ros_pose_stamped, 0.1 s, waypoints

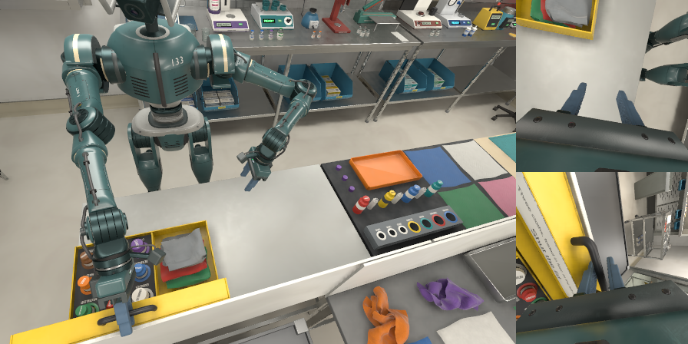R 800 -117 316, 73 2 -69, 69 2 73, 19. L 410 242 200, -1 -34 -94, -100 2 1, 56. Base. Camera 945 36 961, -58 26 -77, 27 96 13
right_pose: {position: {x: 0.8001, y: -0.1169, z: 0.3161}, orientation: {x: 0.641, y: 0.657, z: 0.286, w: 0.275}}
right_gripper: {position: 0.0188}
left_pose: {position: {x: 0.4100, y: 0.2419, z: 0.2001}, orientation: {x: 0.690, y: -0.704, z: 0.116, w: 0.124}}
left_gripper: {position: 0.0555}
base: {forward: 0.0000, left: 0.0000, turn_left: 0.000}

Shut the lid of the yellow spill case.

right_pose: {position: {x: 0.8014, y: -0.1158, z: 0.3193}, orientation: {x: 0.639, y: 0.657, z: 0.290, w: 0.274}}
right_gripper: {position: 0.0167}
left_pose: {position: {x: 0.4128, y: 0.2413, z: 0.1981}, orientation: {x: 0.690, y: -0.703, z: 0.115, w: 0.126}}
base: {forward: 0.0005, left: 0.0006, turn_left: 0.000}
